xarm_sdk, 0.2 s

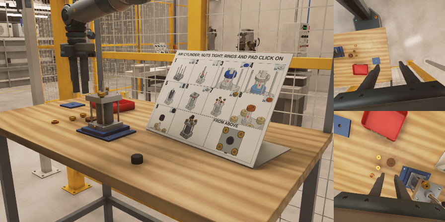R 506 -74 967, -1 -1 -100, 12 -99 1, 36. L 560 384 1296, 0 0 -100, -1 100 0, 70. Base. Camera -100 -953 1140, 76 60 -24, 62 -79 -1
right.set_servo_cartesian([505.9, -73.8, 967.2, 179.5, 0.5, 7.1])
right.set_gripper_position(238)
left.set_servo_cartesian([560.0, 383.6, 1295.8, -179.7, -0.3, -179.6])
left.set_gripper_position(466)
base.move(0.0, 0.0, 0.0)

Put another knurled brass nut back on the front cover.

right.set_servo_cartesian([503.0, -40.4, 928.3, 180.1, 0.2, 39.2])
left.set_servo_cartesian([560.3, 383.6, 1295.6, -179.7, -0.3, -179.6])
base.move(0.1, 0.1, 0.0)
